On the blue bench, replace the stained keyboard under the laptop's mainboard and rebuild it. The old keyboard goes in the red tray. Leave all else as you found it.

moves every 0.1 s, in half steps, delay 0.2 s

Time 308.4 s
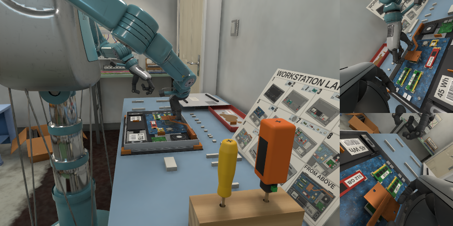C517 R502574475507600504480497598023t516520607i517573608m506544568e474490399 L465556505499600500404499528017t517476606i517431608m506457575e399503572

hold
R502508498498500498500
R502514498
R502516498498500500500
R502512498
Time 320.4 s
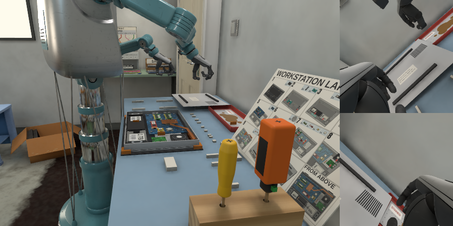C517 R538545544501600495599500514016t517525606i517569608m506543574e506482471 L489545579502600495401501486016t517475606i517432608m506457575e400508613

R500536500e476580496 L500536500e492554473
R500550498e472594498 L500550500e492564471
R500556500e472592500 L500556500e492564473
R500550500e476582502 L500550500e493558480
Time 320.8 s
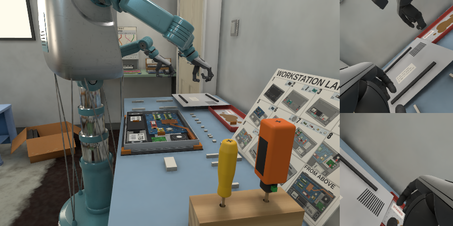C517 R538548544501600495599500514016t517525606i517569608m506543574e503491470 L489548580502600495401501486016t517475606i517432608m506457575e399514610

R500544500e480574503 L500544500e497554484
R500540500e482570503 L500538500e499554484
R500540500e478574507 L500540500e497556482
R500534500e475576508 L500536500e499554482
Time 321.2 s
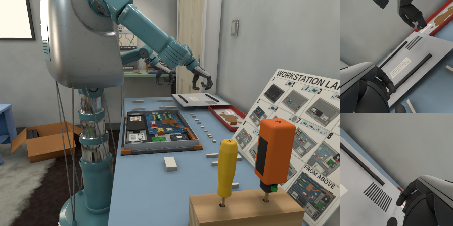C517 R538560544501600495599500514016t517525606i517569608m506543574e498509470 L489560580502600495401501486016t517475606i517432608m506457575e397526605

R500522502e475568510 L498522498e501548482
R500508500e479542509 L500506500e501526484
R500500500e488516505
hold
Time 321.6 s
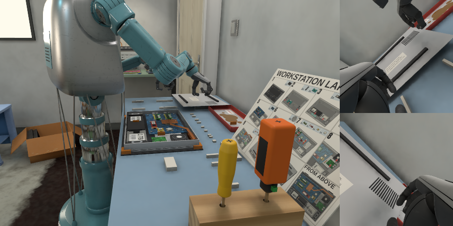C517 R538567544501600495599500514016t517525606i517569608m506543574e493524472 L489567580502600495401501486016t517475606i517432608m506457575e397537601

hold
hold
R517506511 L517506511e513490515
R536510524 L534514524e528480528
